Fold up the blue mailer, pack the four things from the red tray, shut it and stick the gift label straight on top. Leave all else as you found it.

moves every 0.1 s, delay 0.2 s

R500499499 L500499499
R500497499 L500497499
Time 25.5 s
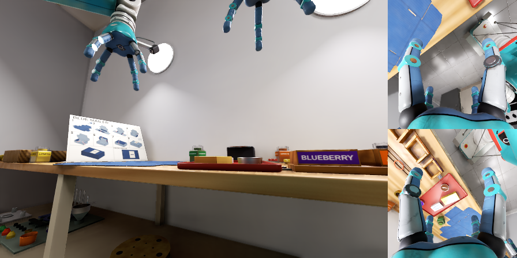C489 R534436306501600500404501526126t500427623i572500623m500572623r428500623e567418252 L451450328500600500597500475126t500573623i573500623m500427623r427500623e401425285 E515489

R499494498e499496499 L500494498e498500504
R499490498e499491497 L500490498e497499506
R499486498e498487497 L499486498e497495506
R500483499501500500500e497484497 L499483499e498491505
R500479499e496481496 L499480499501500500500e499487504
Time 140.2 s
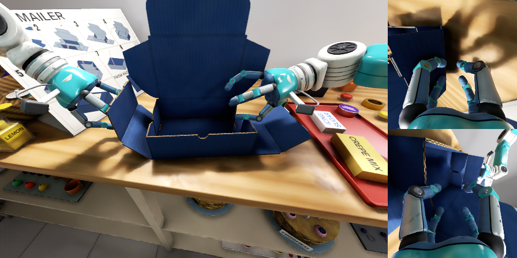C541 R523544322408538495467428560058t500464623i536500624m500536623r465500623e615507269 L454550316558581503447541426033t500520624i523500624m500474623r473500623e375507260 E500541

L518492503500500496500t500494500i494500500m500505500r505500500
L518493503500500496500t500495500i495500500m500505500r506500500
Rr473500498 L518494503500500496500t500495500i495500500m500504500r506500500
Rt500498500 L519495503500500497500t500494500i494500500m500504501r506500500
Rr474500498 L519497503500500497500t500495500i495500500m500504501r506500500
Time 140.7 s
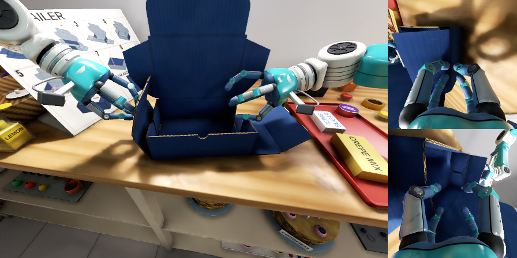C541 R523544322408538495467427560059t500464624i536500624m500536623r464500624e615507269 L464546317565576503450545426016t500512623i516500623m500482623r480500623e379509263 E500541

L519499502500500496500t500495500i495500500m500504501r506500500
L519500502500500497500t500495500i494500500m500505500r506500500
L518500502500500497500i494500500m500505500r506500500
Rr475500498 L517501502500501497500i493500500m500506500r506500500
Rt500498500 L515505502i493500499m500506500r506500500
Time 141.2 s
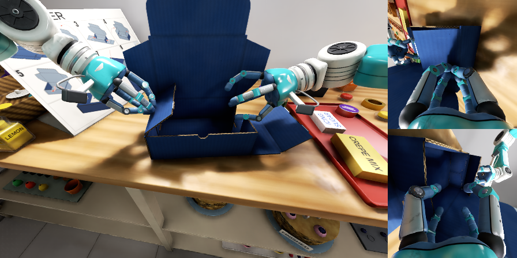C541 R524544322408538495467427560058t500464623i536500624m500536623r464500624e615507269 L473544318569572504453549426003t500505624i510500624m500488624r488500623e384512266 E500541

L508510501m500506500r505500500
L502513501t500495497i490500495m500506497r505500498
Rr476500498 L500515500t500488492i480500488m500515490r514500491
L500517500t500483489i473500482m500522484r520500486
Rr476500497 L500521500t500473479i462500466m500534470r532500471
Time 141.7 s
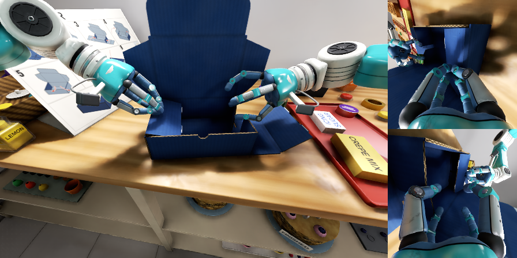C541 R524544322408538495467427560058t500464623i536500624m500536623r464500624e615507269 L477545318571570504454551427000t500505625i508500626m500492624r494500623e387513267 E500541

Rt500497500 L499523499t500473479i462500465m500534470r531500471
Rr476500498 L498523499m500533470
Rr476500498 L497521498r530500472
hold
Rt500496500 L498519498
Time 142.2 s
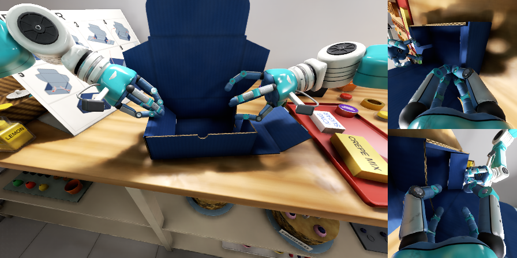C541 R523545322408538495467427560057t500466623i536500624m500536623r465500623e615507269 L478547319571570505454552428000t500505624i506500625m500494623r497500622e387515267 E500541

Rr476500499
Rt500495501 L498516498t500476481i466500469m500530473r527500475
L499509498t500495494i486500488m500512489r508500491
L499500498t500521500i517500498m500480500r477500501
Rt500495501 L499492499t500537500i535500499m500464500r462500501
L496486500t500533501m500466502r459500502
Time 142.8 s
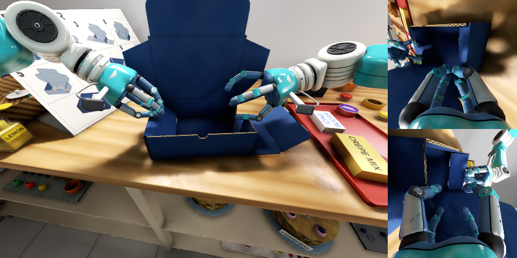C541 R523544322408538495467428560058t500465623i536500624m500536623r465500623e615507269 L478547318571571505454551428000t500506623i506500624m500493622r495500621e387514267 E500541

L490485501499499499500t500525500i527500501r461500500
R502512501 L483488500t500519499m500489500
Rt500496500 L477491500500500499500t500512499r492500500
Rr475500500 L474495501t500502500i502500500m500499500r500500501
L474500500500500498500t500496501r507500502
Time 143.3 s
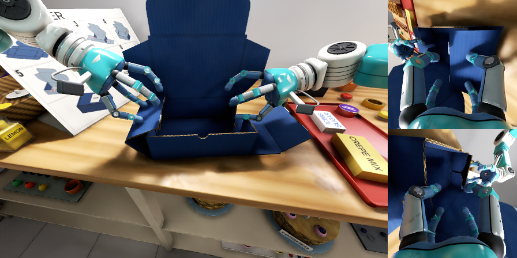C541 R523544322408538495467428561059t500464623i536500624m500536623r465500623e615507269 L473540317571570504455550426072t500544623i541500624m500459623r451500621e384511266 E500541

L475505500t500494500r507500501
L477509500e488498487
L482512500499500499500r503500500e491499489
Rt500497500 L487514500r502500500
L491515501500500499500
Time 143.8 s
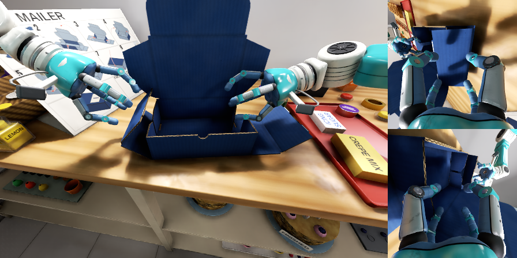C541 R523544322408538495467428560059t500464623i536500624m500536623r464500624e615507269 L459542317573569504456551427070t500542623i542500624m500458623r457500623e375510259 E500541

L496515501
L501514501500500499500
L504512502
L506510502
Rr476500498 L507509502500500499500
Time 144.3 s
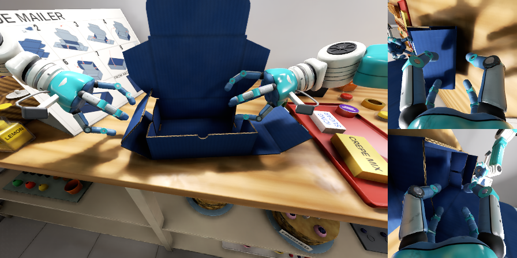C541 R523545322408538495467428560059t500464623i536500624m500536623r464500624e615507269 L456550316574567504457552426069t500541623i542500624m500458623r458500623e375512255 E500541

Rr477500498 L507507501
hold
Rt500497501 L502501501
Li500500499
hold
